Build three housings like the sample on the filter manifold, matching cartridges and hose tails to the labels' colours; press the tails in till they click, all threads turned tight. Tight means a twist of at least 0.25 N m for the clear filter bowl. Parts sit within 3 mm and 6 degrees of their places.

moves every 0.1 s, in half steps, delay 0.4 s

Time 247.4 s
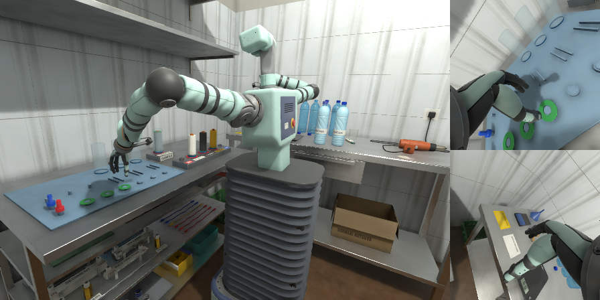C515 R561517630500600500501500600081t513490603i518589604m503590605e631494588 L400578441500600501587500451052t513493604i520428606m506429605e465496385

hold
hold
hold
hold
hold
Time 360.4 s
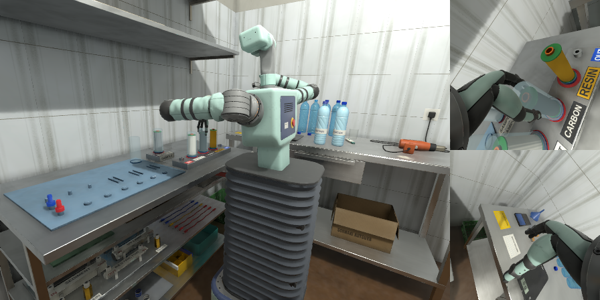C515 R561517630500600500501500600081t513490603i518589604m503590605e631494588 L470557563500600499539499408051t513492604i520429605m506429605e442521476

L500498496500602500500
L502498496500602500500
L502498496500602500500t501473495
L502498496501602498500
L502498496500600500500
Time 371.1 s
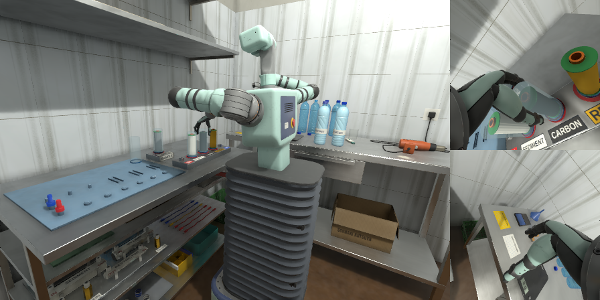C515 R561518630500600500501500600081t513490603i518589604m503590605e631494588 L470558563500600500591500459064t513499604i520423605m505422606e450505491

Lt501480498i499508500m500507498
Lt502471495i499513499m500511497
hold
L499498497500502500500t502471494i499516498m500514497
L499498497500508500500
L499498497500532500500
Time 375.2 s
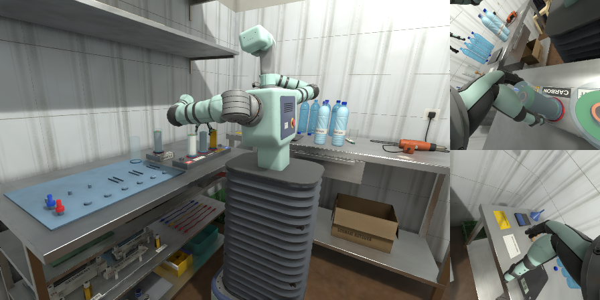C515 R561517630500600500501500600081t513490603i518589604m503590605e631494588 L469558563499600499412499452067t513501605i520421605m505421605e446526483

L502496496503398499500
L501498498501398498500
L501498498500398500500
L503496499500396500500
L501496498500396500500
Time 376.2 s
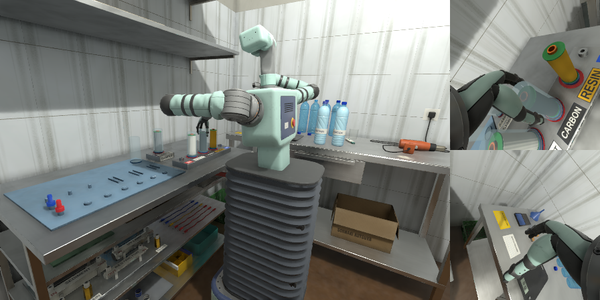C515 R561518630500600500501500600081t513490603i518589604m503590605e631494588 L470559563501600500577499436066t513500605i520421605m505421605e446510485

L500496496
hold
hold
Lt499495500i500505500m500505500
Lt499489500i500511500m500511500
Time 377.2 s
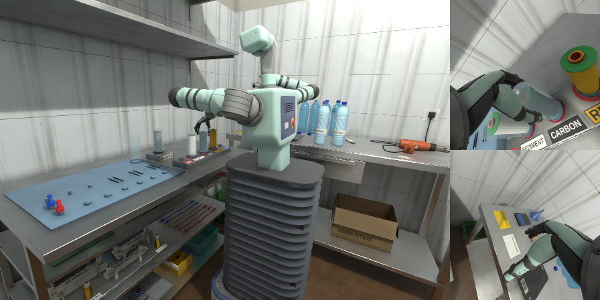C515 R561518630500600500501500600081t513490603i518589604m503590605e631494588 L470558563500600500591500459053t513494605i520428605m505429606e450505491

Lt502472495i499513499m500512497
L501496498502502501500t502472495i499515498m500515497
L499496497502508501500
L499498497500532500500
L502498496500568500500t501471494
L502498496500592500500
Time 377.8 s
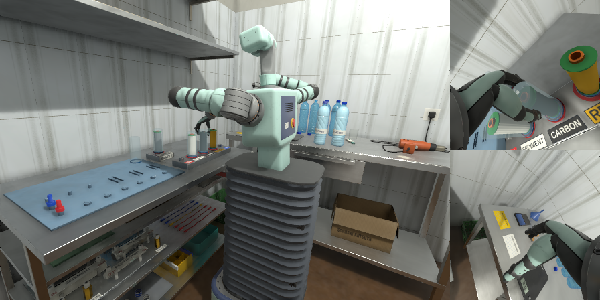C515 R561517630500600500501500600081t513490603i518589604m503590605e631494588 L470558563500600500591500459051t513492605i521429606m505429605e450505491

L502498496500602500500
L502498496502602501500
L502498496503602499500
L502498496500602500500
L500498496500602500500e503532493
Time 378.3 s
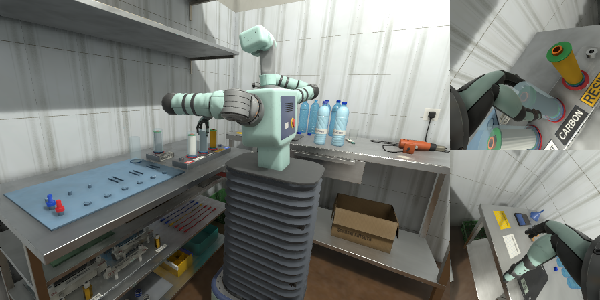C515 R561517630500600500501500600081t513490603i518589604m503590605e631494588 L470558563500600499557499418050t513492605i521429605m505429605e442516478

L499498497501602498500
L499498497501602498500
L502498496501602498500
L502498496500602500500t500473495i498516499
L502498496500602500500
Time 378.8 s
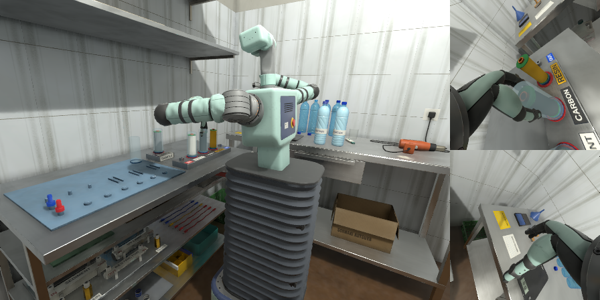C515 R561518630500600500501500600081t513490603i518589604m503590605e631494588 L470559563499600499465499406050t514492605i521428605m505429606e441525473

L502498496500602500500
L502498496500602500500
L502498495500602500500
L501498494499578502500
L500498496501536503500
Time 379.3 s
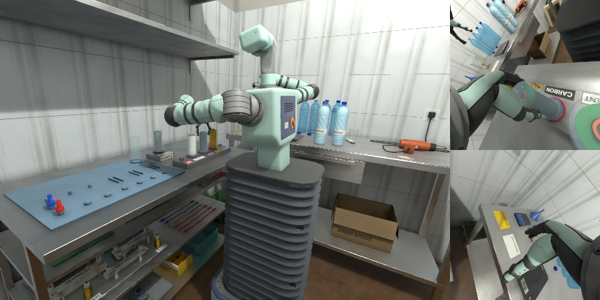C515 R561518630500600500501500600081t513490603i518589604m503590605e631493588 L470559563500600500403500476050t514491605i521428606m505429606e451522490

L501498494501510503500
Lt498473495
hold
L500498496500500500500
hold
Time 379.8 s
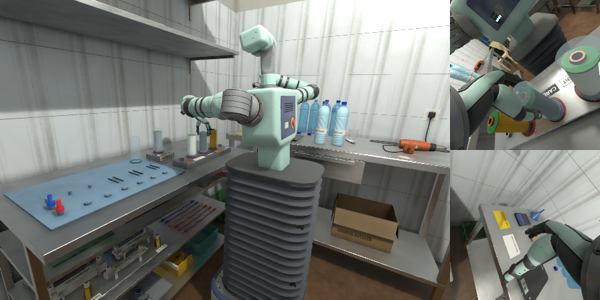C515 R561518630500600500501500600081t513490603i518589604m503590605e631493588 L470559563500600501408500539051t514492605i520429606m505429606e463516504

hold
hold
Lt500483498i499509499m501509498
L500498496499502502500t500497500i500502500m500502500
Lt500501500i500499500m500499500
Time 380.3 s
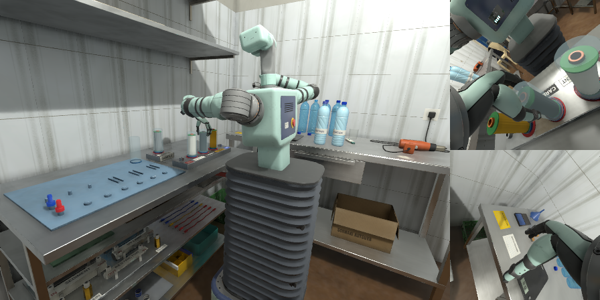C515 R561517630500600500501500600081t513490603i518589604m503590605e631493588 L470559563500600501408500539051t513492605i520429606m505429606e463516504

L500498496500500500500t500502500i500499500m500499500
Lt500502500i500498500m500498500
L500498496500494500500t500502500i500498500m500498500
L502498496500456500500t500507500i500493500m500493500
L502496496500414500500t500506500m501493500
L500496496500394500500t500504500i499496500m501496500
L500496496501390498500i499500500m501500500
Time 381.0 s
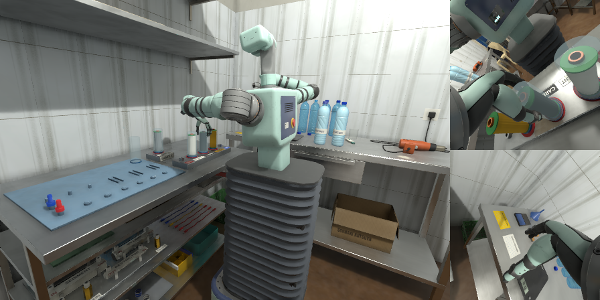C515 R561517630500600500501500600081t513490603i518589604m503590605e631493588 L470559563500600500408500539056t513495605i521426606m504426606e463516504

L502496496503392499500
L501496498503392499500
L503496499503392499500i500501500
L503496497503392499500e475484452
L502494496503394499500
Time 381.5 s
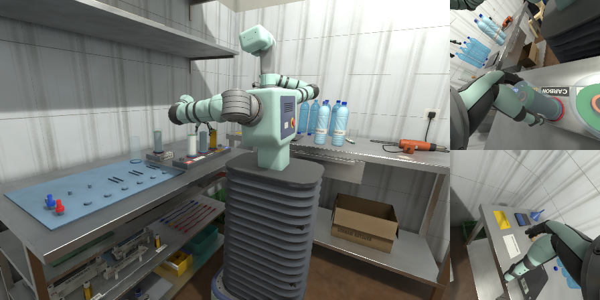C515 R561517630500600500501500600081t513490603i518589604m503590605e631494588 L469559563499600499409499458068t513501605i520420606m505421606e446525482

L501496498503400499500t500499500
L501496498503438499500
L501496498501478498500
L501496498501496498500
hold
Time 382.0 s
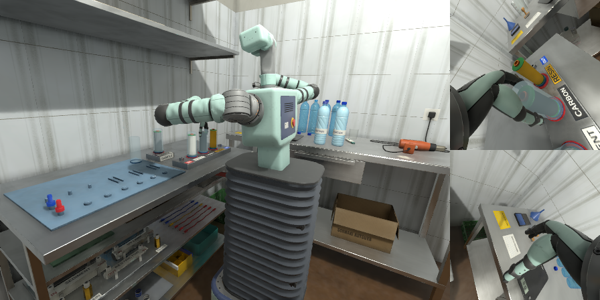C515 R561517630500600500501500600081t513490603i518589604m503590605e631493588 L470559563499600499488499401067t513501605i520421606m505421606e440519472

hold
hold
hold
Lt500495500i500504500m500505500
Lt500490500i500510500m500510500
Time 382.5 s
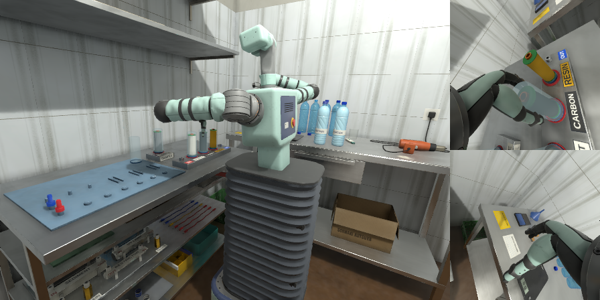C515 R561517630500600500501500600081t513490603i518589604m503590605e631493588 L470559563500600500507500400066t513500605i520421606m505421606e440519472

Lt500489500i500511500m500511500
Lt500490500i500510500m500512500
Lt500496500i500501500m500502499
Lt501485499i499505500m500506498
Lt501474496i499510499m500510497
Lt502472495i499512499m500512497
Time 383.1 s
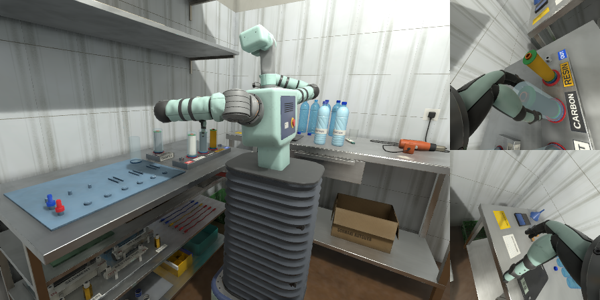C515 R561518630500600500501500600081t513490603i518589604m503590605e631493588 L470559563500600500506500400053t513494605i520429606m505429606e440519472

L501496498500502500500t502472495i499514499m500515497
L501496498500508500500i499515498
L502496496500532500500
L502498496500566500500t501472494e502522496
L500498496500590500500
L502498496500598500500
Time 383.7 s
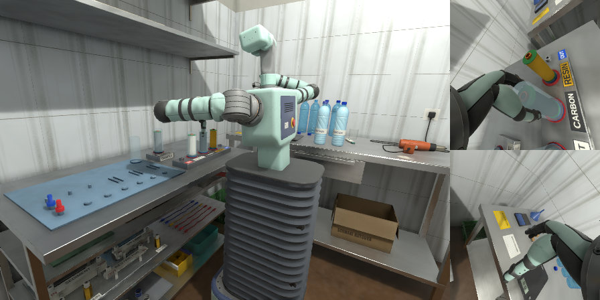C515 R561517630500600500501500600081t513490603i518589604m503590605e631493588 L470559563500600500505500400051t513492605i520429606m505429605e440519472

L502498496502586501500
L502498496502564501500
L502496496502548501500
L502496495500544500500
L502498495500542500500
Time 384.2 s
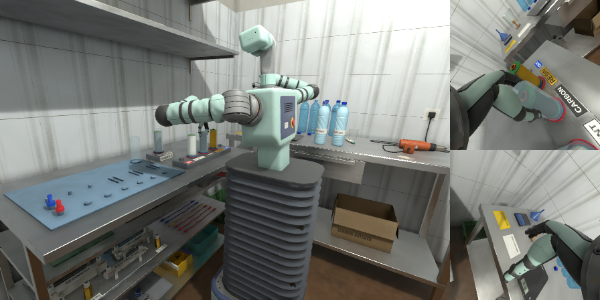C515 R561517630500600500501500600081t513490603i518589604m503590605e631494588 L470559563500600499440500420051t514492605i520429605m505429605e442524475

L502498495499542502500t497473495
L503496493499538502500
L503498493502528501500t492473495
L500496496500490500500t490473495
L501496494t488472494
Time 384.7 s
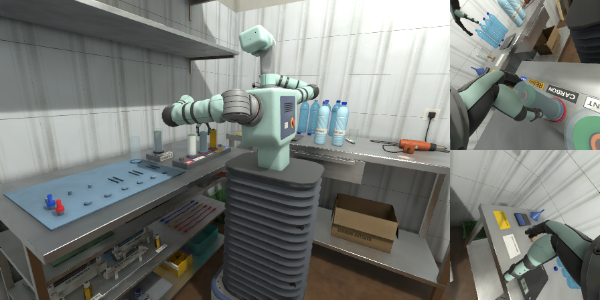C515 R561518630500600500501500600081t513490603i518589604m503590605e631494588 L470559563501600500412501453050t519492604i519428605m504430605e447524484

hold
Lt490472494
hold
Lt494483498i500509500m501509499
L502496496502506501500t499497500i500502500m500502500
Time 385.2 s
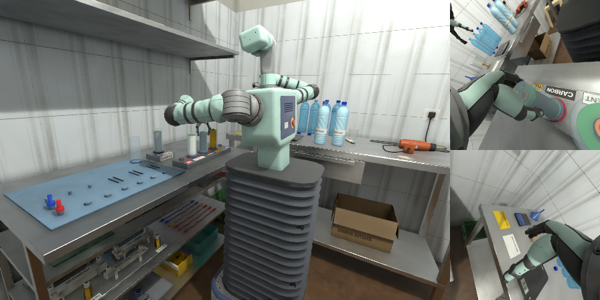C515 R561517630500600500501500600081t513490603i518589604m503590605e631494588 L470559563501600500410501457050t517492605i520428605m503430606e447524484

Lt500501500i500499500m500499500
L502498496500502500500t499501500i500499500m500498500
Lt499501500i500498500m501498500
L500496496500502500500t499502500i500498500m501497500
Lt498508500i500493500m501493500
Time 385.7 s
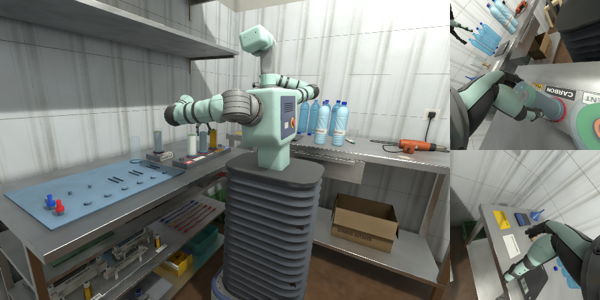C515 R561517630500600500501500600081t513490603i518589604m503590605e631494588 L470559563500600500409500458053t519493605i520427605m502429606e447524484

Lt497510500i500491500m502488499
L502490496t496507500i500494500m502492499
L502472496i500498500m501497500
L501454498500498500500t498500500
L499444497m500501500
L494446493500496500500
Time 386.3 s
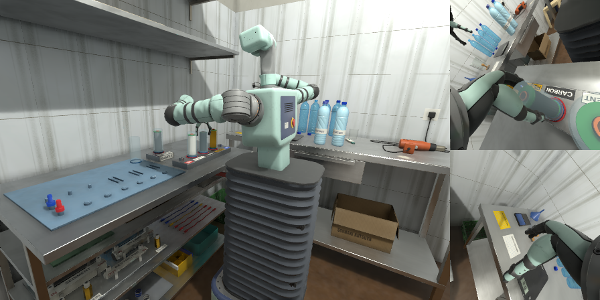C515 R561517630500600500501500600081t513490603i518589604m503590605e631494588 L470559563501600500409500459071t516502605i520419605m504419606e447523484

L477458488500490500500t499500500
L459470480500480500500
L442482472500472500500
L432492470500468500500
L429496469500466500500
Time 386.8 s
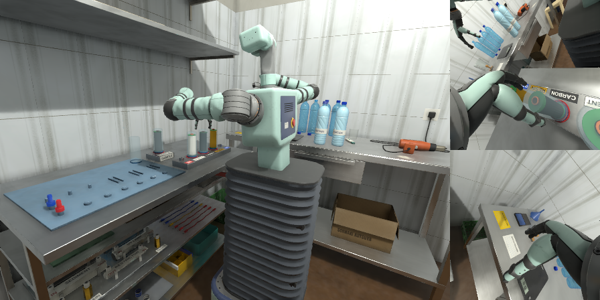C515 R561518630500600500501500600081t513490603i518589604m503590605e631494588 L468547563500600500410500456073t513503605i520418605m505418605e445516483

L427498468500464500500
L427498468500464500500
L427500468500464500500
L427500468499464502500
L427498468499464502500
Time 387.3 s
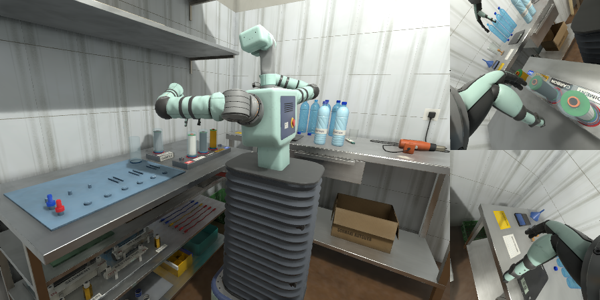C515 R561517630500600500501500600081t513490603i518589604m503590605e631494588 L451544556501600500426500433073t513503605i520418605m505418605e439515470

L428498466500464500500
L427498468502464501500
L427498468501464503500
L427498468499464502500
L427498468500466500500
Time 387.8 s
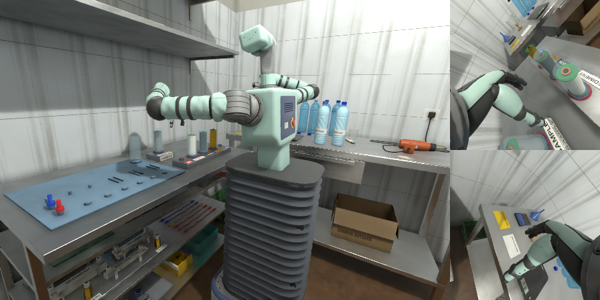C515 R561517630500600500501500600081t513490603i518589604m503590605e631494588 L430544548501600500453500412073t513503605i520418605m505418605e436515458

L427500468500466500500
L425500467500464500500e498488484
L427502468499464502500
L428506466499464502500
L430510469501464503500
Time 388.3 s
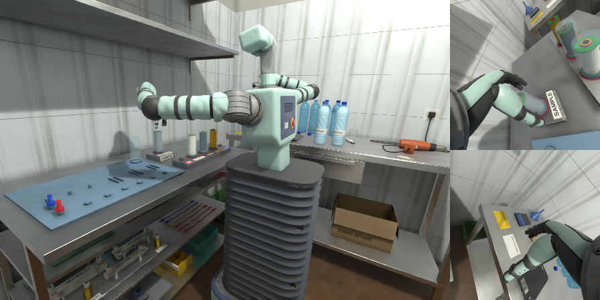C515 R561517630500600500501500600081t513490603i518589604m503590605e631494588 L410545539501600500485500401073t513503605i520418605m505418605e435514452

L434516471501466503500
L445522476500472500500
L464526482500482500500
L482524490499492502500
L495512496
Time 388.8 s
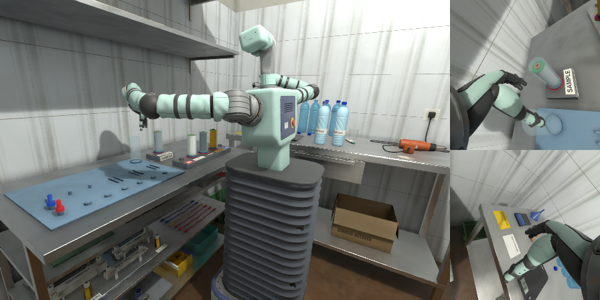C515 R561517630500600500501500600081t513490603i518589604m503590605e631494588 L389547531500600500520500402073t513503605i520418605m505418605e434512449

L501500498
hold
hold
hold
L501514498
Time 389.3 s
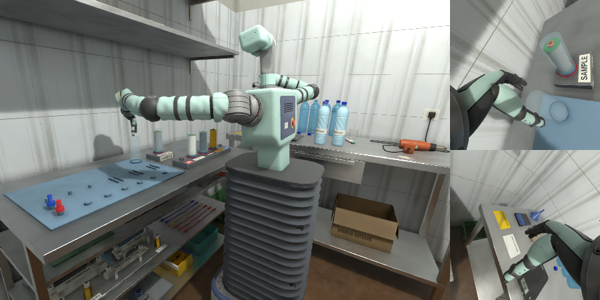C515 R561517630500600500501500600081t513490603i518589604m503590605e631494588 L382553528500600500531500405073t513503605i520418605m505418605e435515450

L501532498
L502540496
L503540497
L503532499
L501522498
L502510496
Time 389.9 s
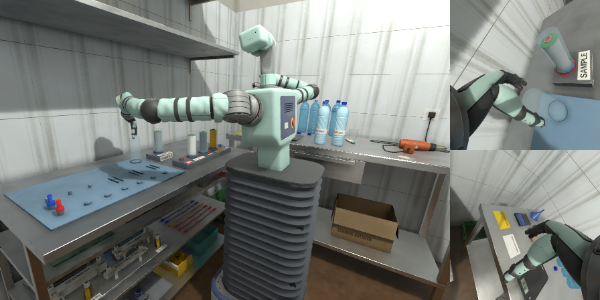C515 R561517630500600500501500600081t513490603i518589604m503590605e631494588 L382559528500600500531500405073t513503605i520418605m505418605e435518450

hold
hold
L501496498500498500500
hold
hold
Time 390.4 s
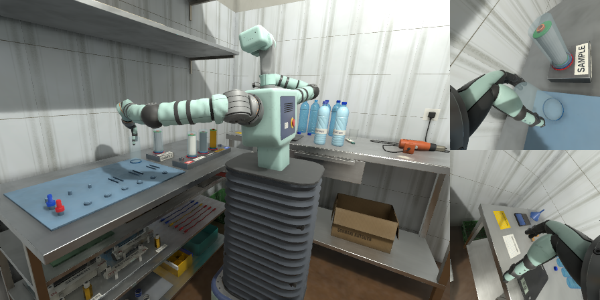C515 R561517630500600500501500600081t513490603i518589604m503590605e631494588 L382565528500600500531500405073t513503605i520418605m505418605e435521450

Lt500498500i500503500m500503500
Lt500492500i500508500m500508500
Lt500489500i500511500m500512500
Lt500490500i500511500m500512500
Lt500490500i500511500m500512500
Lt500497500i500501500m500502500
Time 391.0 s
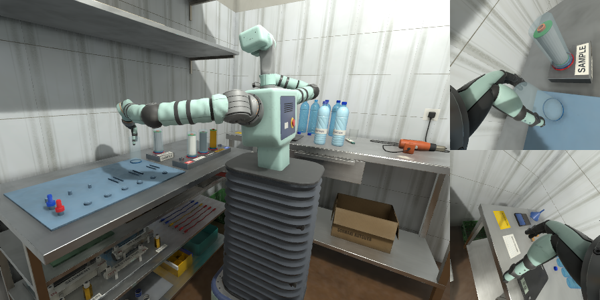C515 R561517630500600500501500600081t513490603i518589604m503590605e631494588 L382565528500600500531500405067t513501605i520421605m505421605e435521450

Lt500484499i499505500m500506499
Lt501472496i499510499m500510497
Lt502469494i499513498m500513496
Lt502469494i499516498m500516496
Lm500517496
hold
